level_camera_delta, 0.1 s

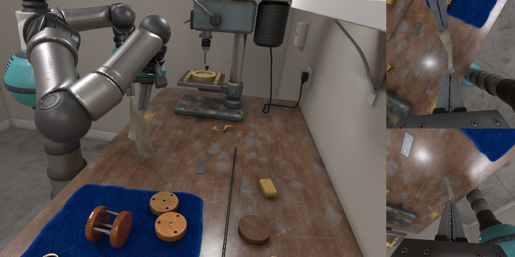R -132 286 680, -22 92 32, -92 -9 -39, 2. L -192 292 803, 9 96 -27, -92 -2 -39, 2. Camera 466, 2 46 89, 100 -4 0

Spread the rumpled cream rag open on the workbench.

R519512509497500499499 L519511508498500504501
